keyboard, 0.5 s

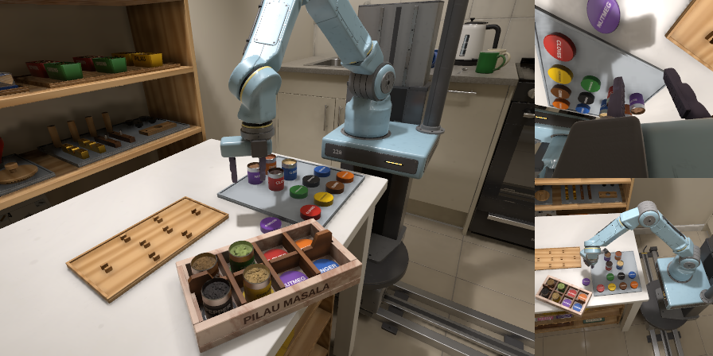R -27 298 595, 0 100 0, -100 0 -9, 50. Base. Camera 400, -2 46 89, 100 3 0

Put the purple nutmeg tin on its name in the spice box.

> d4 f15 w124
